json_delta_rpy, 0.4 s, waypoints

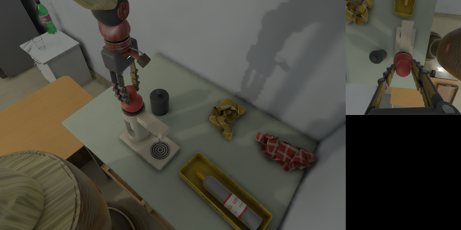R 453 95 287, 1 0 -100, -97 -24 -1, 50. Camera 219 -325 801, 42 40 -81, 71 -71 2

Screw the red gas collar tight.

{"arm": {"position": {"x": 0.5, "y": 0.0, "z": -0.2}, "rotation": {"roll": -0.1, "pitch": 0.1, "yaw": -0.2}, "grip": 0.07}}
